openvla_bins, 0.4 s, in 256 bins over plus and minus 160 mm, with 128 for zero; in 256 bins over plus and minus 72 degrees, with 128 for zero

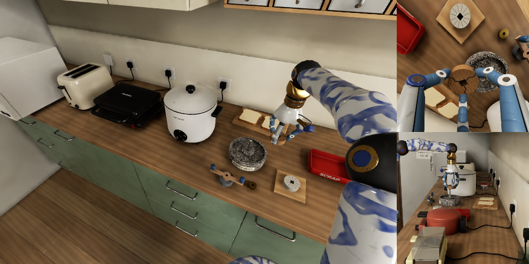R 309 16 674, 0 73 69, -98 -14 15, 51, tips 0 -33 146, 30 17 146, -29 17 146. Base. Camera 629, 0 -73 -69

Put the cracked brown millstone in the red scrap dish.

205 144 121 128 146 145 66 128 128 128 128 128 128 128 128 128 128 128 128
